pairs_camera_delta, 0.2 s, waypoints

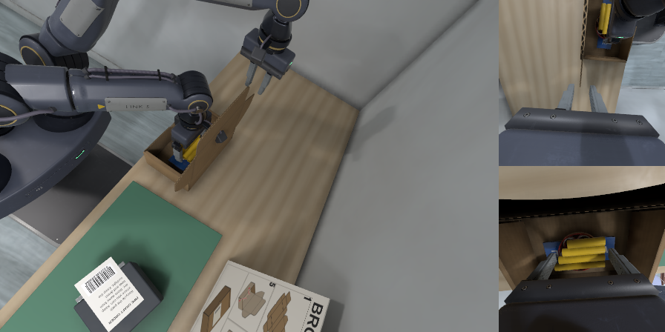R -173 -64 696, -25 41 88, -50 72 -48, 102. L 16 -211 611, -26 43 86, -82 -56 3, 29. Base. Camera 1461, 24 -41 -88

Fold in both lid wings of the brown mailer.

R: position x=+8 y=-19 z=-44 rotation rx=+0.4 ry=+0.0 rz=-1.6 grip=-40 | L: position x=+0 y=+0 z=+0 rotation rx=+0.0 ry=+0.1 rz=+0.0 | base forward=+0 left=+0 turn_left=+0.0
